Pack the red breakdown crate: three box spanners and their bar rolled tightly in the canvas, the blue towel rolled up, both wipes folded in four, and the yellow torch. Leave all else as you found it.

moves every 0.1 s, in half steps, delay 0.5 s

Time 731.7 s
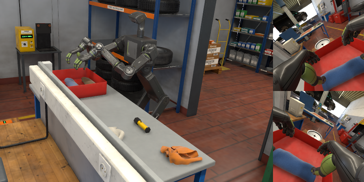C521 R384657789492596474417479448057t515511625i521583625m504583625r487583621l472586609e418658877 L405656757474596503582521553057t515489625i521417625m504417625r488417621l472415610e500656747

B500542500
B499546500
B499550500
B500554500
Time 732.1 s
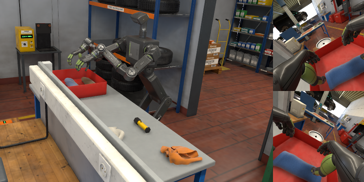C521 R389657780492596474417479448057t515511625i521583625m504583625r487583621l472586609e423658869 L410656748474596503582521553057t515489625i521417625m504417625r488417621l472415610e505656739

B500556500
L503498497 B499559500
B499562500
B499564500
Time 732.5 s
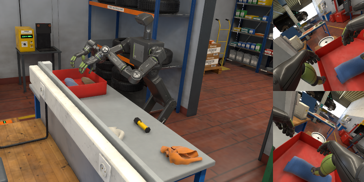C521 R399657765492596474417479448057t515511625i521583625m504583625r487583621l472586609e433658854 L420656733474596503582520553057t515489625i521417625m504417625r488417621l472415610e515656724

B499565500
B499567501
B499568500
B499568500
